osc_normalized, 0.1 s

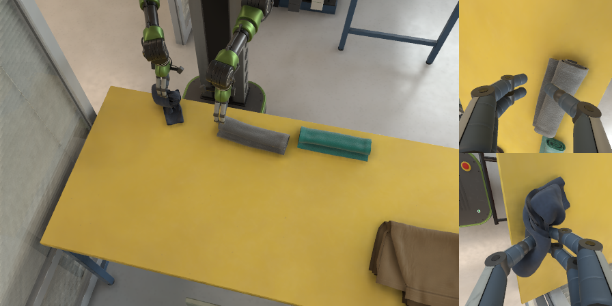R 355 -112 874, 36 2 -93, 93 6 36, 5, tips 0 -5 145, 12 22 146, -12 13 148. L 466 161 942, 37 0 -93, -93 0 -37, 26, tips 0 22 146, 12 -20 147, -12 -21 147. Base. Camera 1323 444 2328, -45 -14 -88, -24 97 -3

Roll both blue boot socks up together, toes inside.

[0.036, 0.004, 0.001, -0.006, 0.052, 0.022, 0.99, 0.000, 0.000, 0.000, 0.000, 0.000, 0.000, 0.000, 0.000, 0.000, 0.000, 0.000, 0.000, 0.000, 0.000, 0.000, 0.60, 0.000, 0.000, 0.000, 0.000, 0.000, 0.000, 0.000, 0.000, 0.000, 0.000, 0.000, 0.000]
